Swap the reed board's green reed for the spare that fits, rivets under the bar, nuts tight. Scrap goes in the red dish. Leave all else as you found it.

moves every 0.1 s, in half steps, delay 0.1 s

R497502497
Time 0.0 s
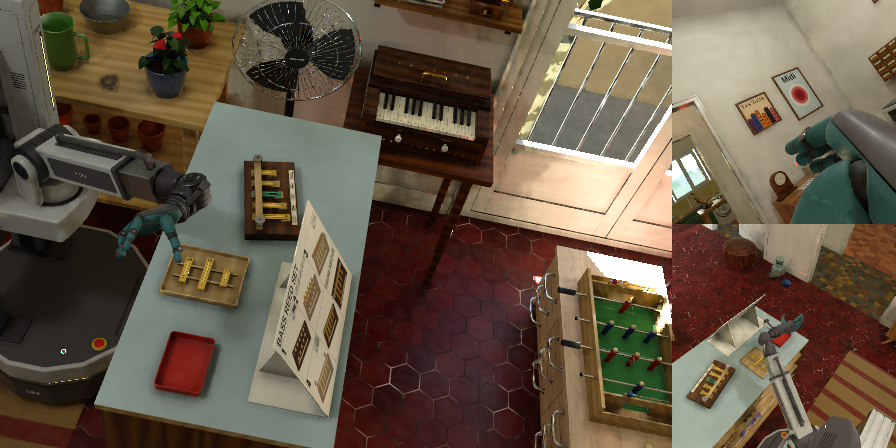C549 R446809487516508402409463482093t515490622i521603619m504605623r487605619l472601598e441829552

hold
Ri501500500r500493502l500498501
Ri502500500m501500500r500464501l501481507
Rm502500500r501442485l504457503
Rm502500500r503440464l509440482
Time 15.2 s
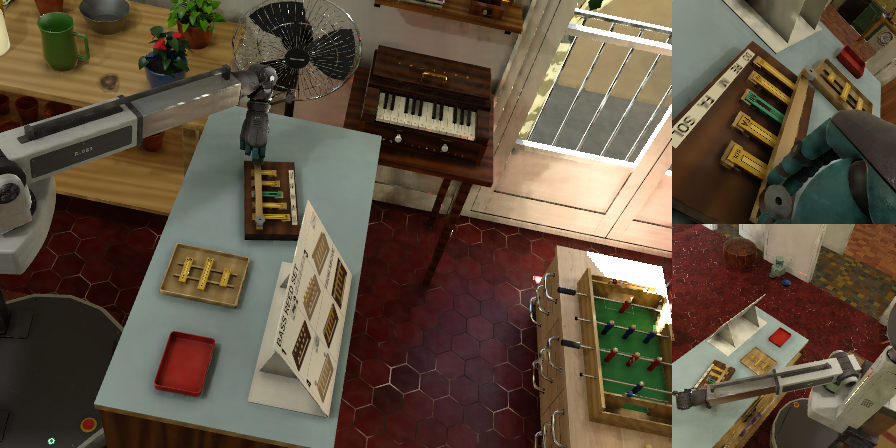C549 R497876633500600500499500400023t515529622i524566623m507568623r491531578l481532570e472825647

R497502503500460500500t501515495i499493498m499490497r500499496l502499496
R499502502501432498500t500511496i499494498m500492497r500499496
R497502500501410498500t499512496i499493499m500492497r500499496l502500496
R497502500498398499500t499514495i499493499m500491497r500499496l502500496
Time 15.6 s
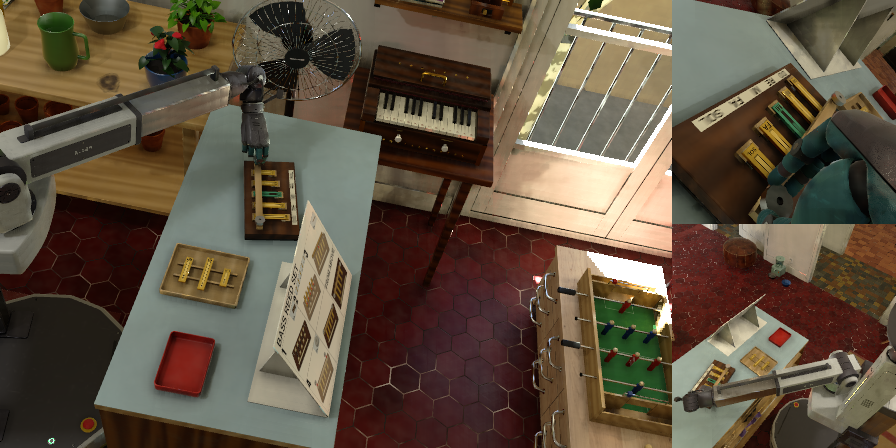C549 R497876633500600501542501409020t517530622i524564623m506566623r492530574l483531566e461825642

R497500500498394499500t499516494i499493498r500499496l501499496
R497500500501394498500r500499496l501499496
R497502500501394498500m500492497r500499496l500499496
R497500500501394498500r500499496
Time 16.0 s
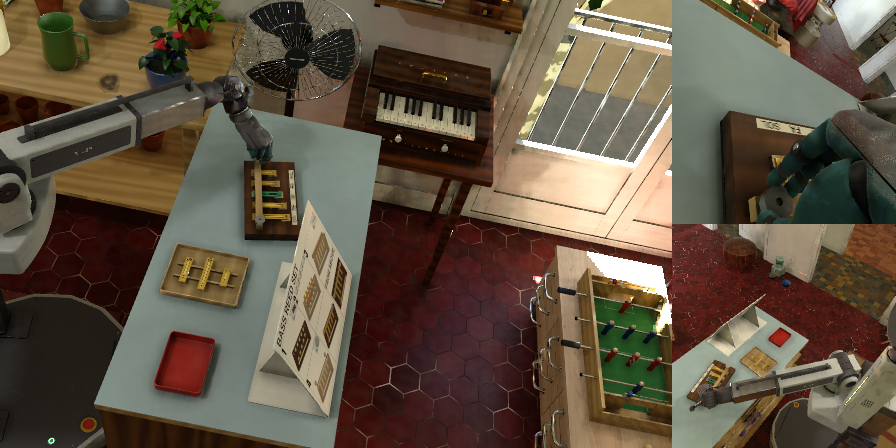C549 R497876634499600500593501464020t517530622i524563622m506565623r492529569l483530560e449824626

R498500499501394498500r500499496l500500498
R498502499503394500500
R498500499503394500500t498516494r500500497l501501499
R501500498503396500500
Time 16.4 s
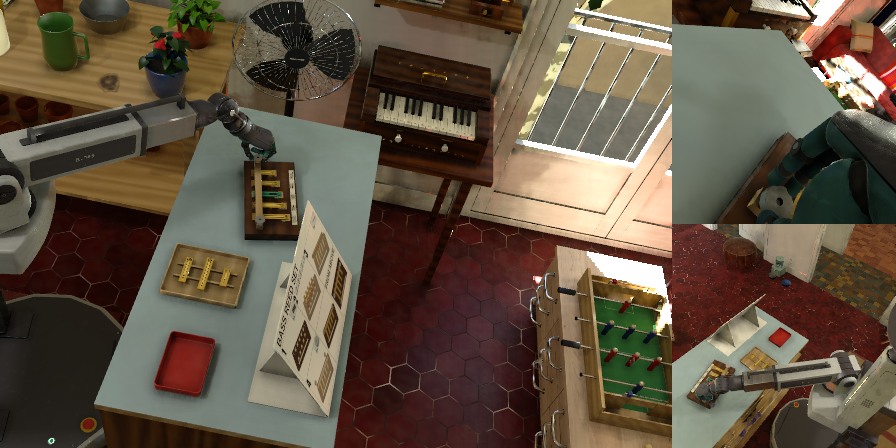C549 R496876633499600499592501539020t517530621i524564622m506565623r492528566l483530558e450824608

R501502498503396500500
R503500500503394500500
R503500500503392500500r500501498
R503500503502394501500
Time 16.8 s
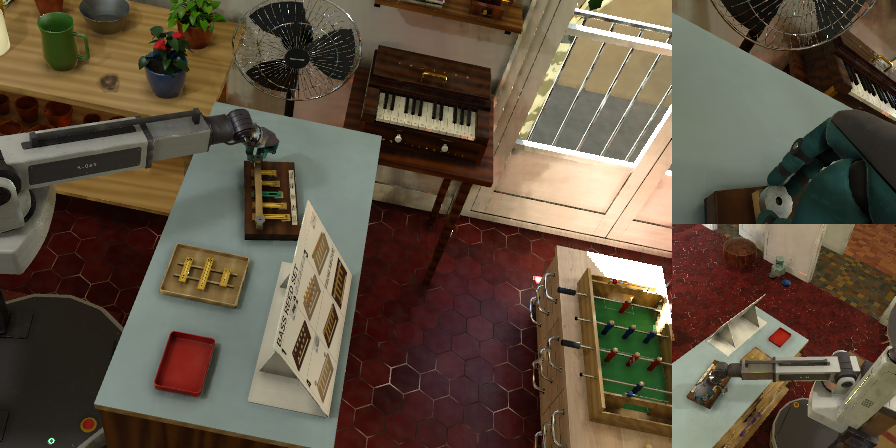C549 R496876633501600499540501592020t517530621i524564622m506565623r492528565l483531557e464824598

R503500503502394501500
R503500503500394503500t496516494r499500498
R505500504500394503500
R505502504500394503500
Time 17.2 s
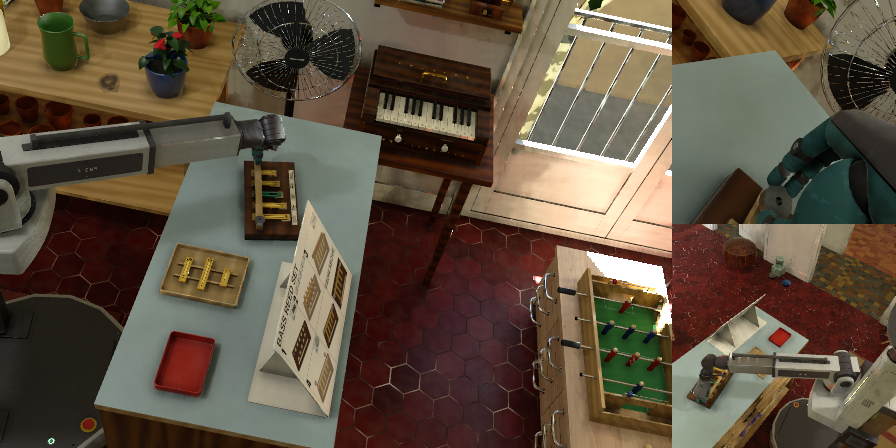C549 R496876633502600499465501594020t517529621i524564622m506565623r492529565l483531557e484824601

R503502505500394503500
R503500505500394503500
R503500505499400502500
R502500507497436503500
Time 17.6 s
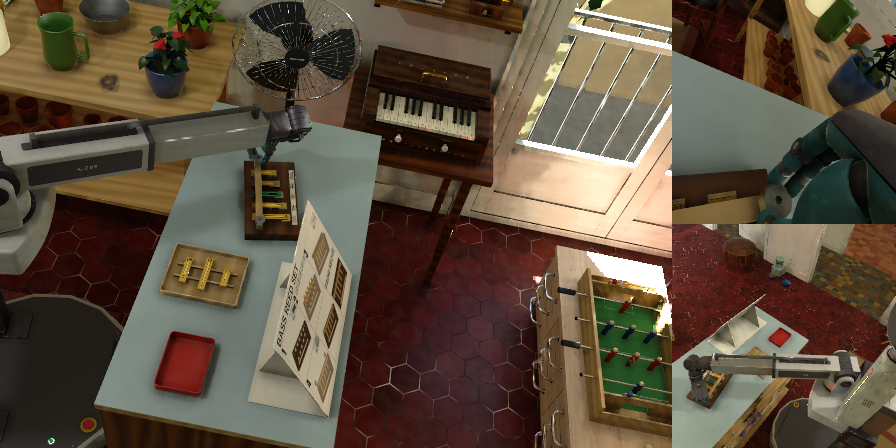C549 R497876633501600501411501545020t517530621i524565622m506566623r492529565l483531557e498824614

R502500507497474503500t495515495m501491497
hold
hold
R499502504500502500500t495511496i499493498m499493497
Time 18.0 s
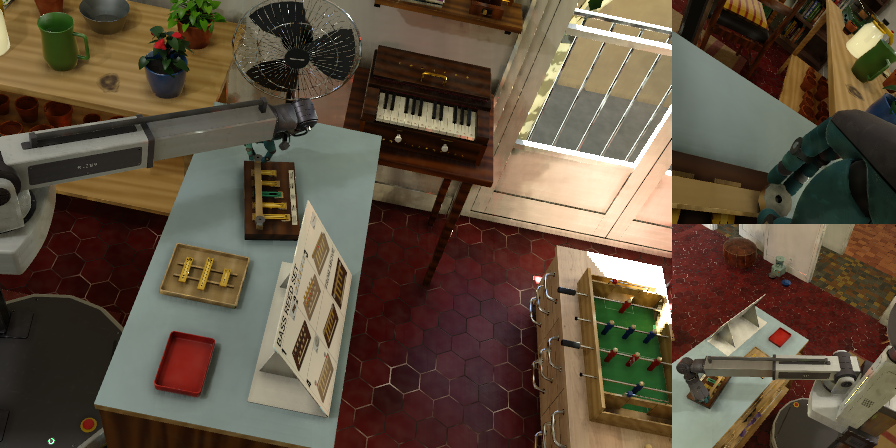C549 R497876633500600500406500534020t517531621i524565623m507566623r492529565l483531557e500825618

R497502503500504500500t499504499i499498500m499498499r500500499l500500501
R497502503500508500500t501500500i500501500m499500500r500500501l501500500
R498502506500520500500t501500500m500501500r500500499l501500500
R499502504498554499500t500500499i500501500r500500499l501500500
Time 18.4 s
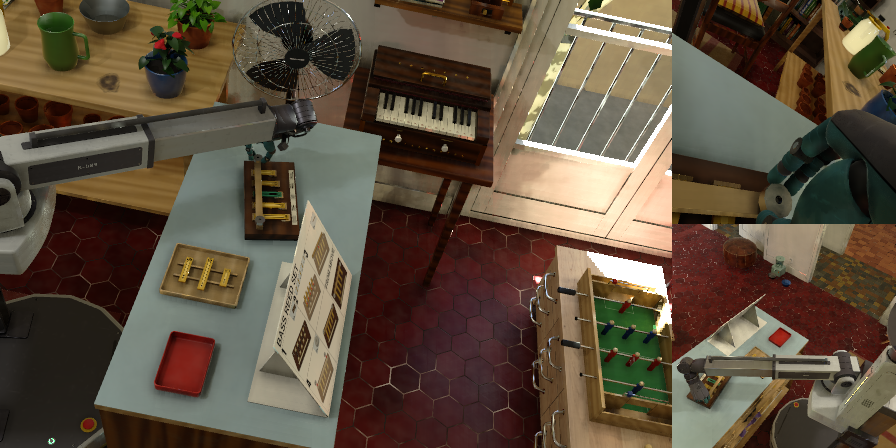C549 R497876633500600500409500541023t518529622i524567623m506567623r492529565l483531556e499825616

R499502502500588500500t499500500i500501500m501501500r500500499l499500500
R497502500500606500500t499498500i500503500m500503500l500500501
R496500499500610500500t500497500i500504500m500504500
R496500499501610498500i500502500l501500500
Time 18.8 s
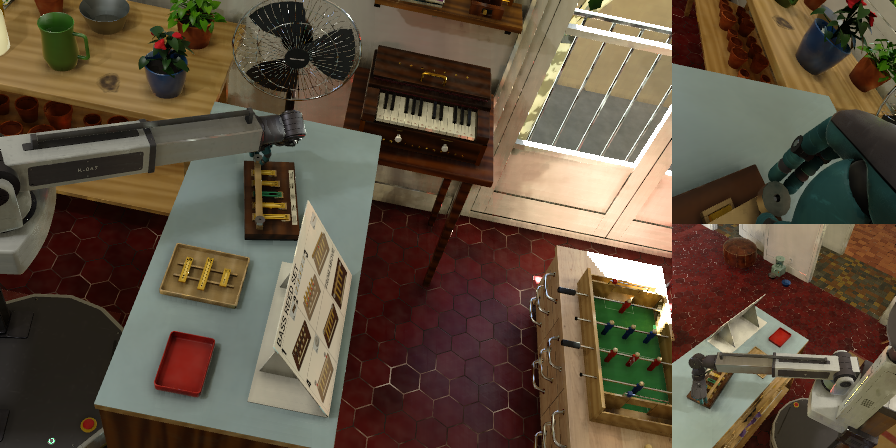C549 R497876633500600499456501590028t517526622i525570623m506570623r492528565l483531557e488824602

R497500500501610498500m500502500r500500502l500500502
R497500500501610498500t499499500r499501505l500499505
R497500500501612498500t499499500i499500500r500501505l499500507
R496500502500612497500i499501500l500501510
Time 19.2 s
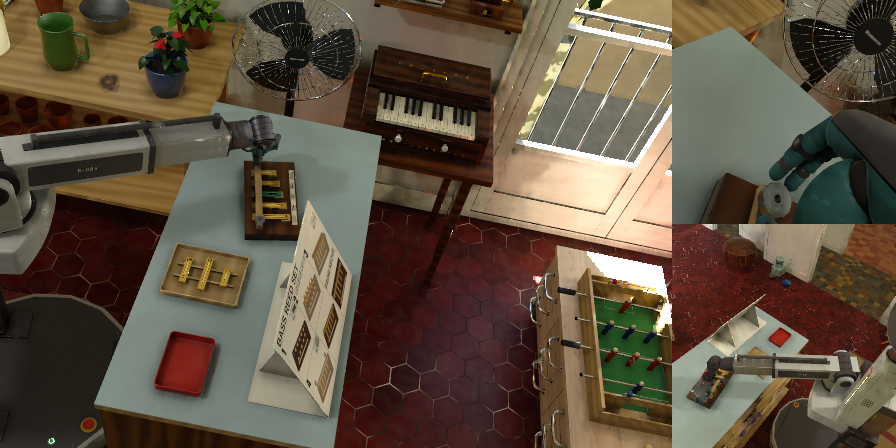C549 R497876633499600499533501594031t516525621i524570623m506572623r492529569l482530561e467824597

R496500502500610497500t499499501r500501503
R497500503500608497500r499501503
R497502503500610497500r499501503
R496502505498610496500r500501503l500501502
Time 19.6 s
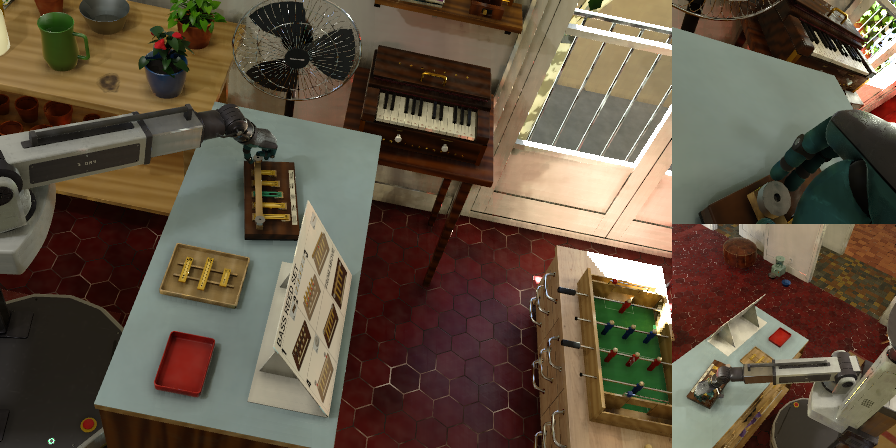C549 R496876633498600500590501543033t515524622i524571623m506572623r491531574l482531568e451824606

R496500505498610496500r500501503l500501502
R499500504497610497500l501501502
R500500503497612497500r500500502
R500500503497612497500l501500501
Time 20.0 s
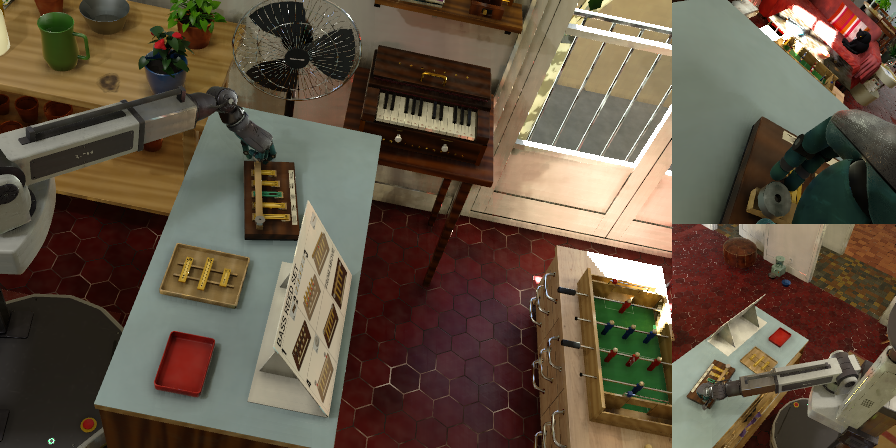C549 R496876633500600501594501466033t515524622i524571623m506572623r492531577l482532570e448824624

R500500503497610500500
R500502503497612500500
R499502502497612500500
R499500502497610500500
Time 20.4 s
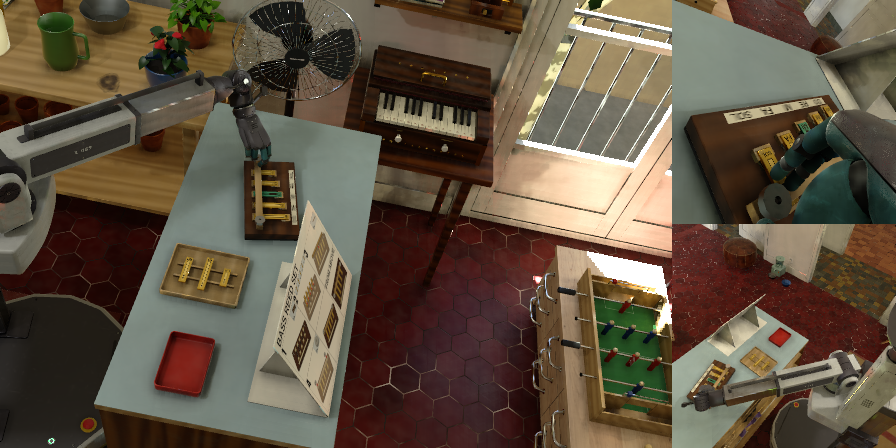C549 R496876633501600501542501409033t515524622i524571623m506572623r492531578l482532570e460825641

R500500503499602502500
R500500503497568503500
hold
R497500500
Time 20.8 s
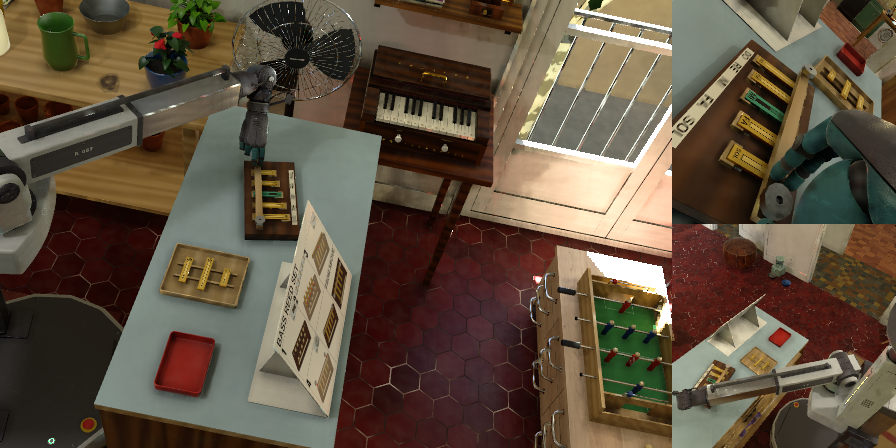C549 R497876633500600500494500400033t515524622i524571623m506572623r492531578l482532570e473825647

hold
Rt500503500m500497500
Rt500506500i500496500m500494500
R497502503500498500500i500493501
Rt500505500i500491500m500494500
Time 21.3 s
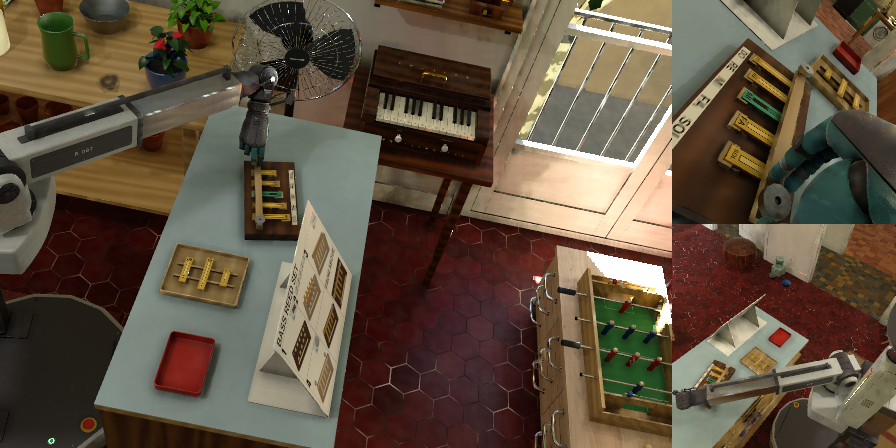C549 R496876633500600500494500400026t515527622i524569623m506568623r492531578l482532570e473825647

R499500502498496499500t500500499i500496500m500494500
R499500502498492499500t500504499m500497499
R499502502500480500500t501512496i499495499m500495497r500499497l501500498
R497502503500446500500t501516495i499493499m500494497r500499496l501499496
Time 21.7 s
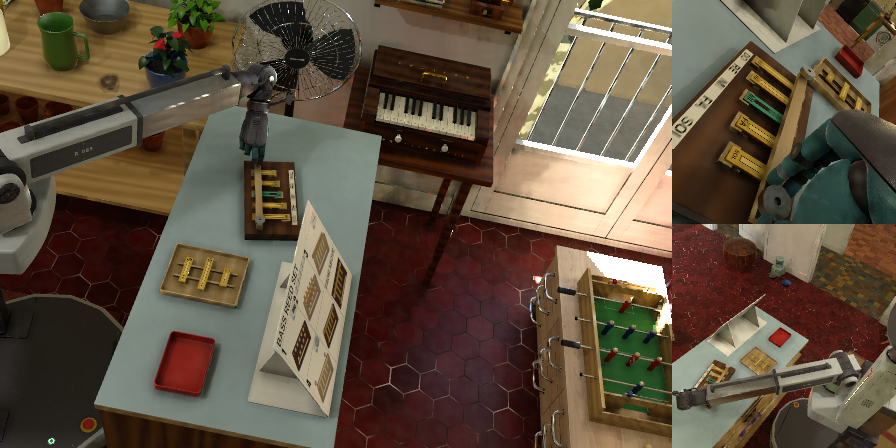C549 R497876633500600500499500400022t515528622i524565623m506565624r492531578l482532570e471825647

R499502502500412500500r500499496l502499496
R497500500500396500500t501515495i499493498m499492497r500499496l502499496
R497500500501392498500t501517495i499492498r500499496l502500496
R497500500501390498500t502519494i499491498m500491497r500499496l501499496
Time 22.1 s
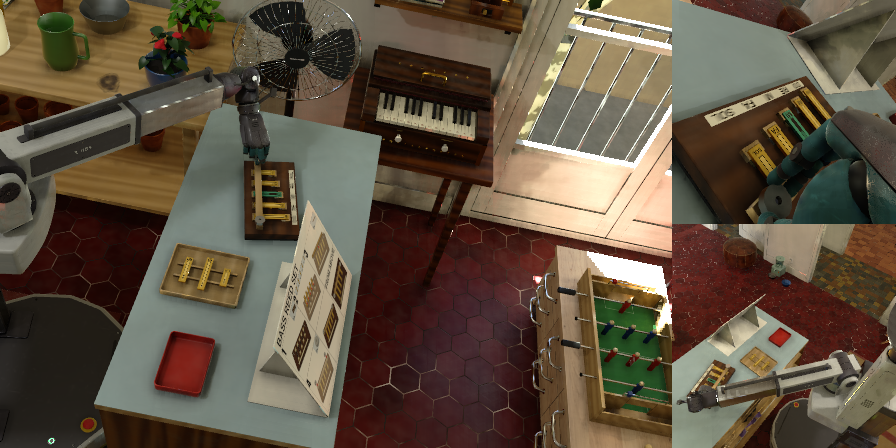C549 R496876633499600500557500418020t516529622i524564623m506565623r492530574l484531565e456825637

R497500500501390498500t502520493r500499496l501499496
R497500500501390498500r500499496l500500497
R497500500501390498500t501519493r500499496
R497502500501392498500m499491496r500499496l500500498
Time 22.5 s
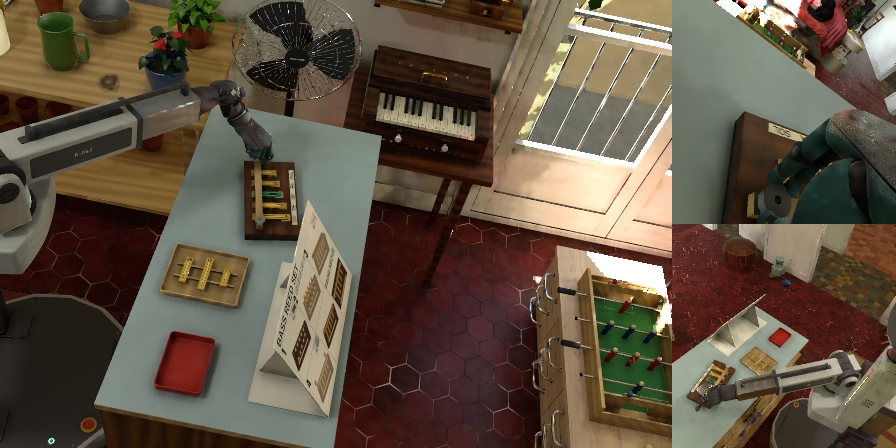C549 R496876633499600499599501484020t516530622i524564623m507565623r492529569l484530560e447824618

R497502500503392500500i498490497r500499496l500500498
R500500500503392500500
R500500500503390500500
R500500500503390500500
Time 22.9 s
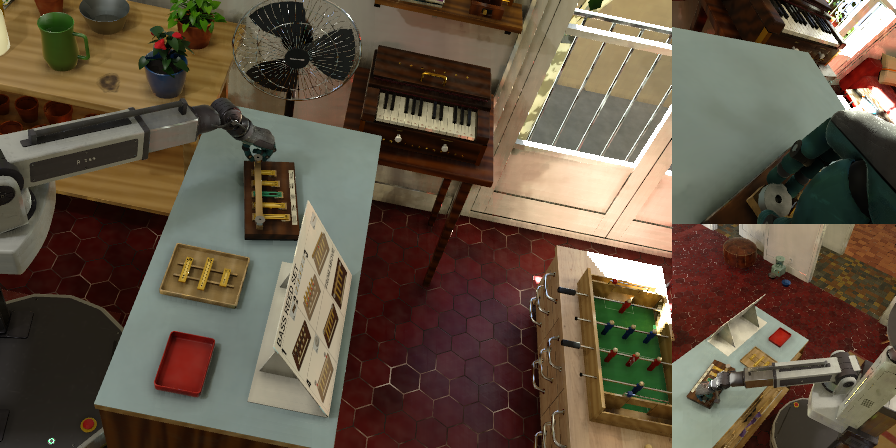C549 R496876633500600499581501558020t516530622i524565623m506565623r492528566l483530557e454824602

R499500502502392501500t500518494i498489498r500501498l500501500
R499500502502390501500
R500500503502390504500
R500500503502390504500r499501498
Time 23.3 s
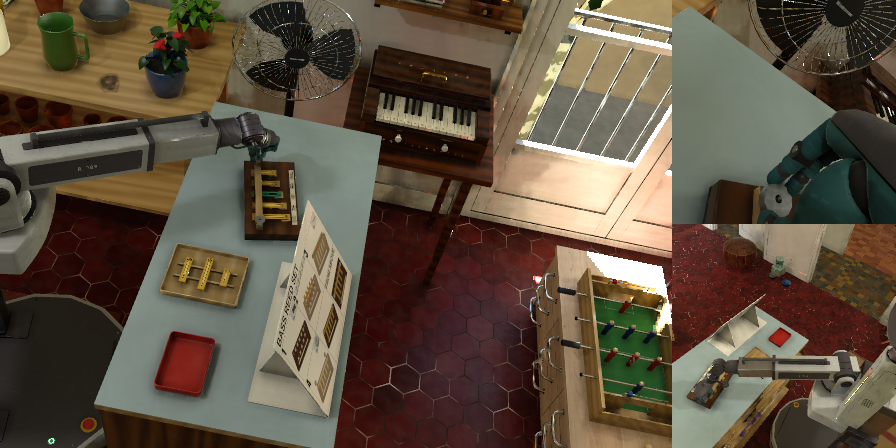C549 R496876633502600499516501599020t516530622i524565623m506565623r492528565l483531557e473824597

R500500503502390504500
R500502503500390503500
R500502503500390503500
R500500503500390503500
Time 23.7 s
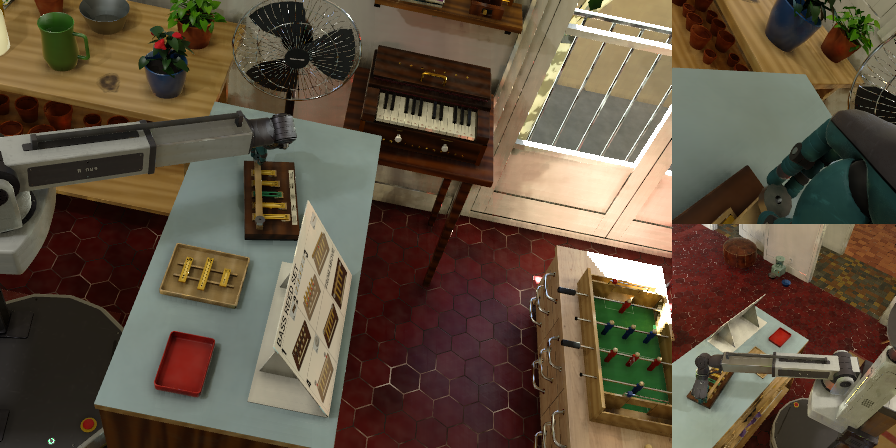C549 R497876633502600500441501581020t516530622i524564623m506564622r492529564l483531557e492824606

R500500503497398503500
R500500503497434503500
hold
hold
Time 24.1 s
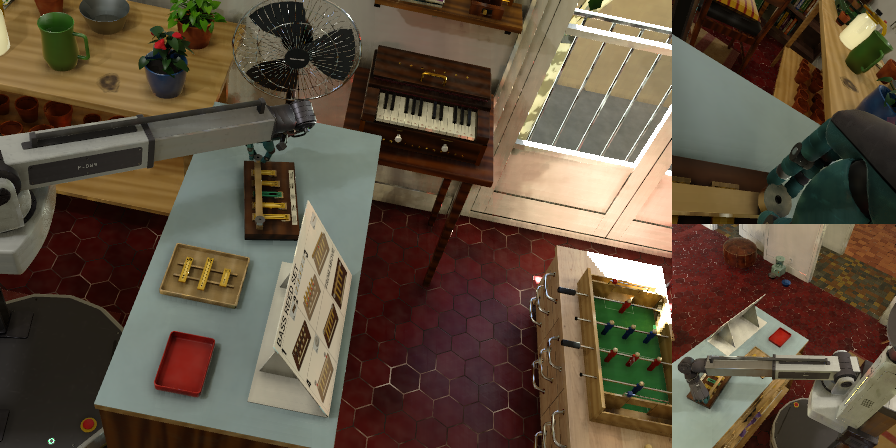C549 R497876633501600500406500535020t516530622i524564623m506565623r492529564l483531557e499825617

hold
Rt500509497i499495499m500496499r500500499
R497502503500502500500t500501500i500501500m500501500r500500501
R497502503500508500500t500499500r499500500
R497502503500520500500r500500499
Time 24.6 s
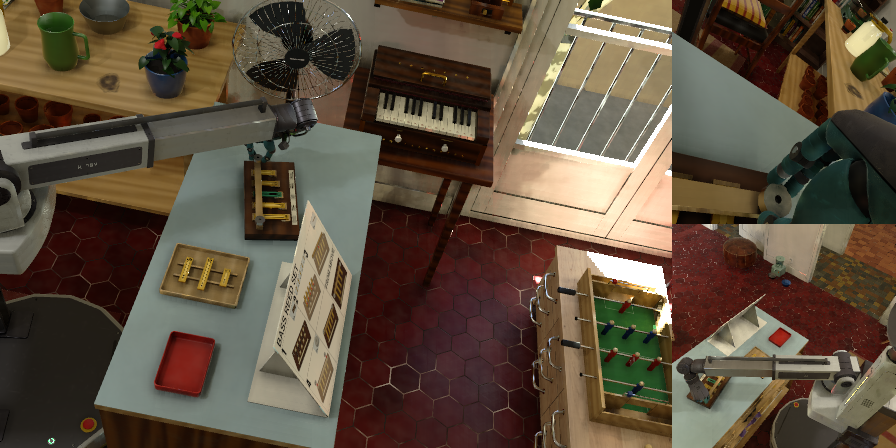C549 R497876633500600500407500536022t516529622i524566623m506566623r492529565l483531557e499825617

R499502502500554500500t500499500i500501500m500501500r500500499
R497502500500588500500
R497500500500606500500t500495500i499505500m500505500r500500501l500500501
R497500500500610500500t500494500i499506500m500506500r500500503l499501504
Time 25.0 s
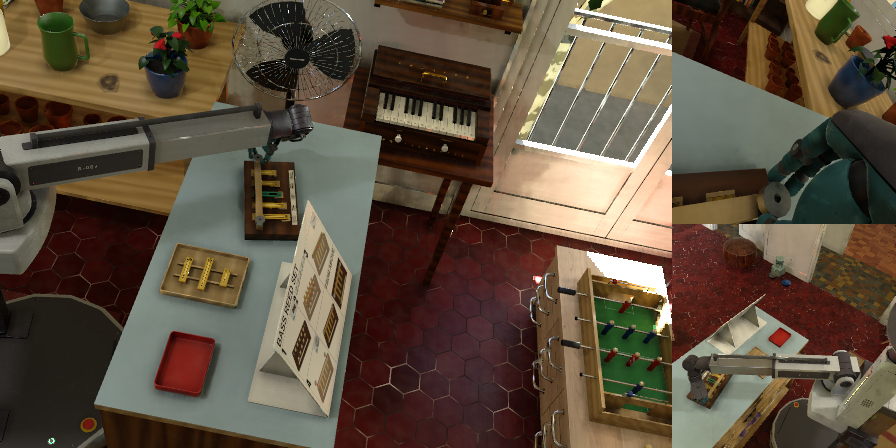C549 R497876633500600499432500573025t516527622i524567623m506567623r492529565l483531557e492824605

R497500500501610498500t500496500i500504500m500504500r499501509l500500506
R497502500501610498500t500499500l500500509
R497500500500610497500r500501506l500501507
R497500500500610497500r500502504
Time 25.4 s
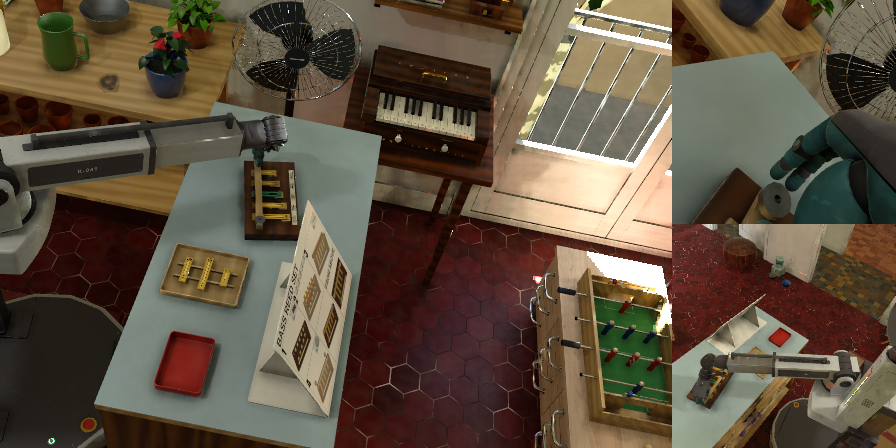C549 R497876633499600499504501600035t515523622i524572623m506572623r491530573l482531564e472824597

R496500502500610497500r500501503l500501502
R496500502500610497500r500501503l500501502
R497500503500610497500l500500504
R496500505498610496500
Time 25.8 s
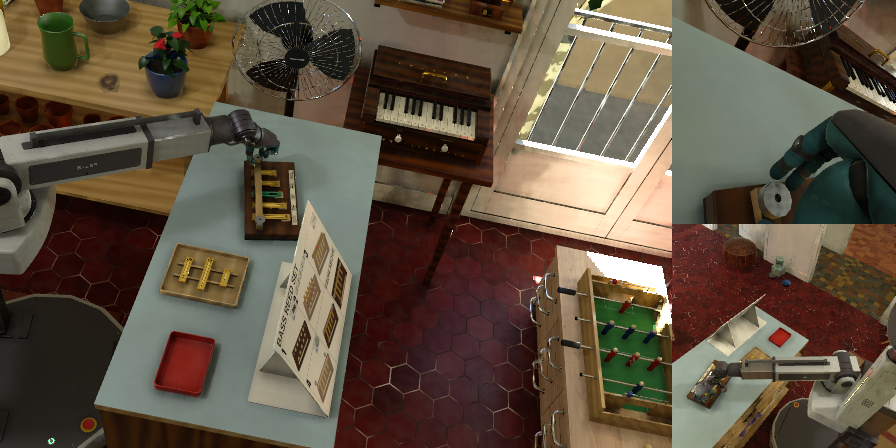C549 R496876633498600500574501567034t516523622i524572623m506572623r491531577l482533568e454824602

R496500505498610496500
R497500503498610496500
R500502503498610496500
R500502503497612497500
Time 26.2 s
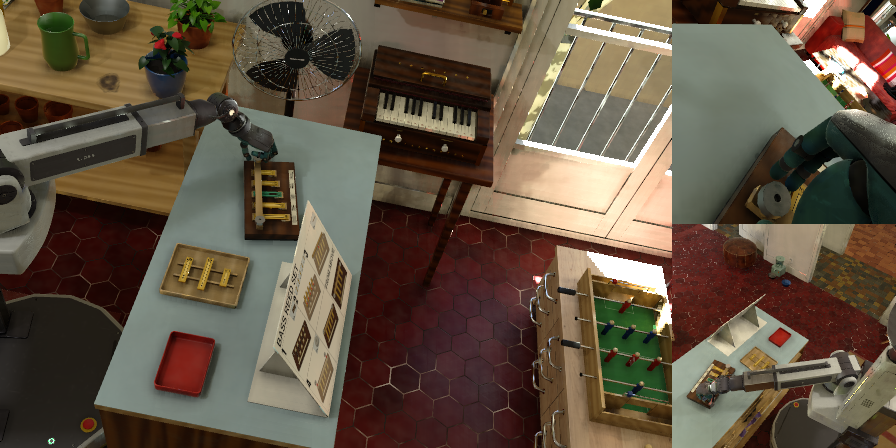C549 R496876633499600501600501495034t516523622i524572623m506572623r492531579l482532571e447824619

R499500504496612499500
R499500504497610500500
R499500504497610500500
R499500502497610500500
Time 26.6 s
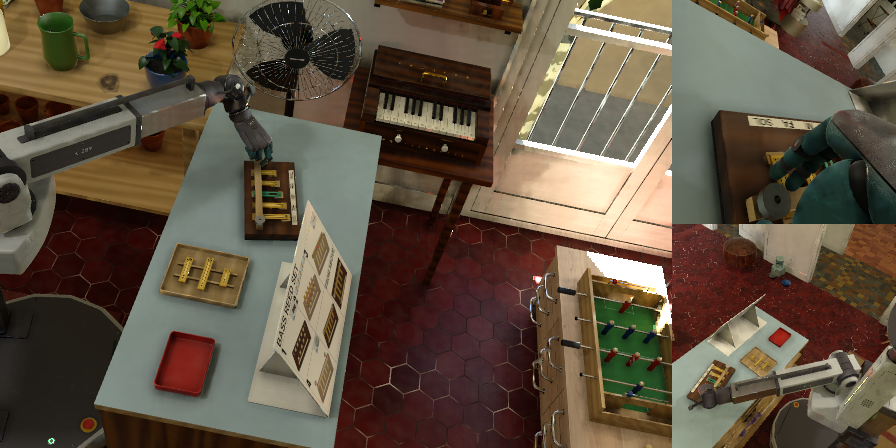C549 R496876633500600502567501425034t516523622i524572623m506572623r492531579l482532571e456825638

R499500502497610500500
R499500502497604500500
R500500503496566502500
R499500502497526503500
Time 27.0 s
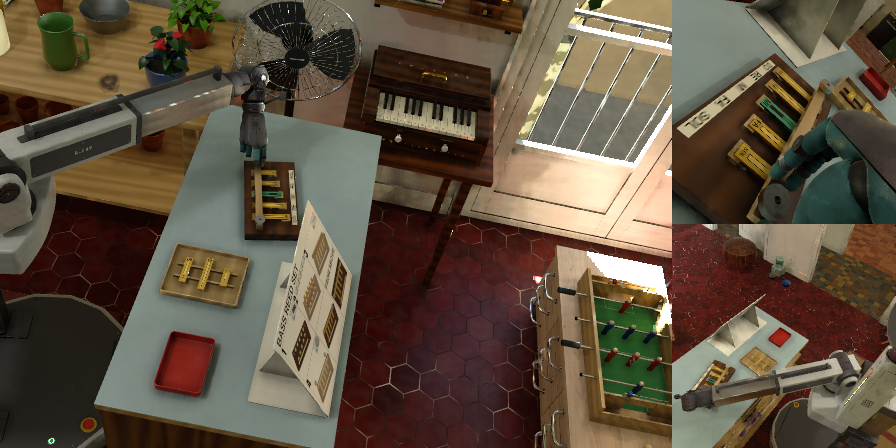C549 R496876633502600500499500400034t516523622i524572623m506572623r492531579l482532571e472825647

hold
hold
Rt499503500i500495500m500498500
Rt499506500i500492500m500495500
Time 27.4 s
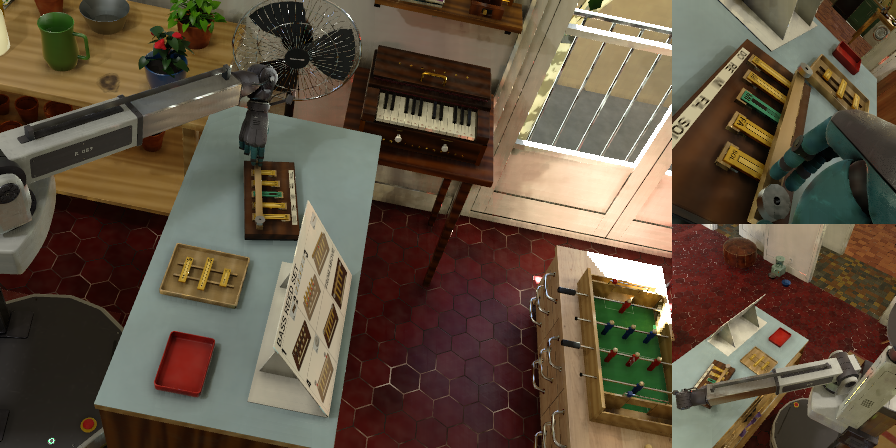C549 R496876633500600500494500400033t515523622i524571623m506572623r492531579l482532571e473825647

R497502503500498500500t500506500i500492500m500492500
R497502503500496500500t500506499i500493499m501495500
R499502502500490500500t500500499i499498500m501495500
R499502502500480500500t500505498i499496499m500499499r500500499
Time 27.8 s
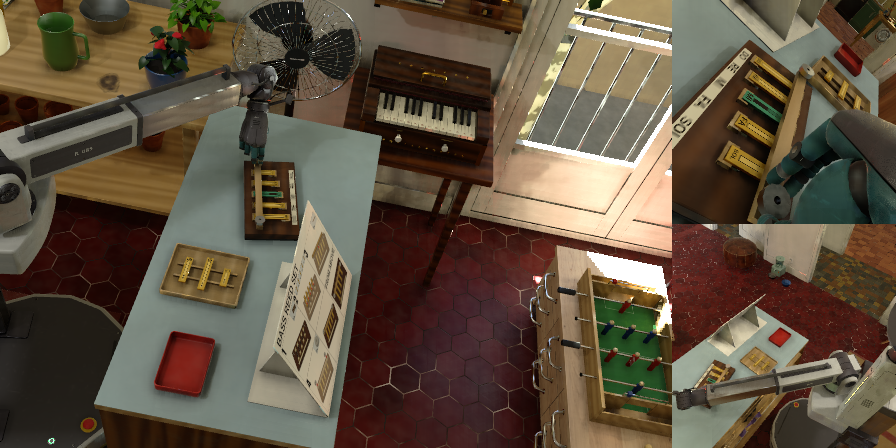C549 R496876633500600500498500400023t515527622i524565623m507565623r492531579l482532571e472825647

R497502503500448500500t501512497i499493499m499496498r500499497l501500498
R497502503500414500500t501515496i499492499m499495498r500499496l502499496
R496500502500394500500m500494498r500499496
R497500500501390498500t501515495i498491498m500493497r500499496l502499496
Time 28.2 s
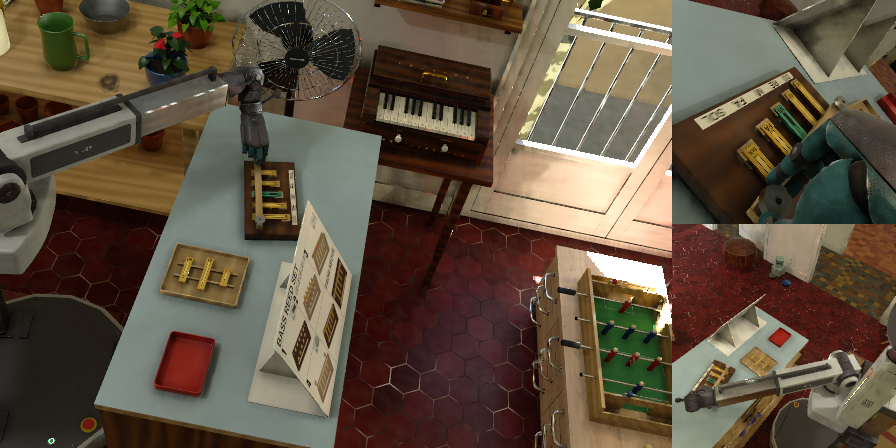C549 R497876633499600500549500413020t515529622i524564623m506565623r492530575l483531567e460825641

R497502500501390498500t501517494i498490498m500492497r500499496l501499496
R497500500500390497500t501518494r500499496l501499496
R497500500501390498500r500499496l501499496
R497502500501390498500r500499496l501500496
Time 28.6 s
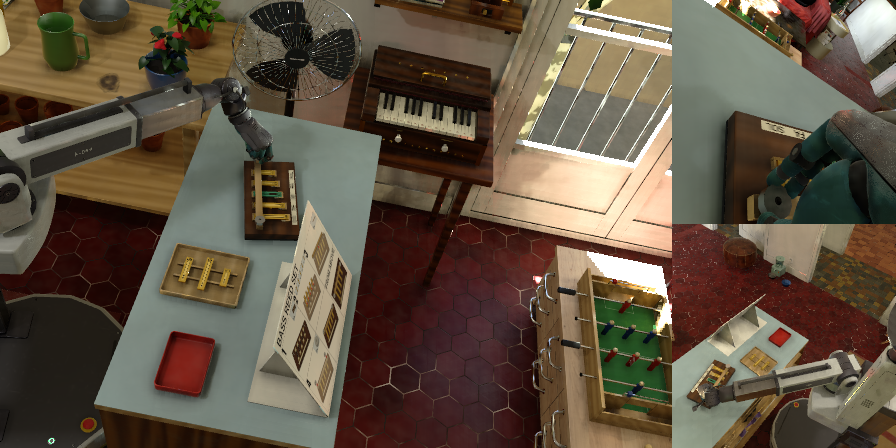C549 R497876633499600499596501473020t515529622i524563623m506564622r492529571l484530562e448824623

R497502500501390498500r500499496
R497502500501390498500r500499496
R498502499503390500500r500499496l500501498
R498500499503390500500
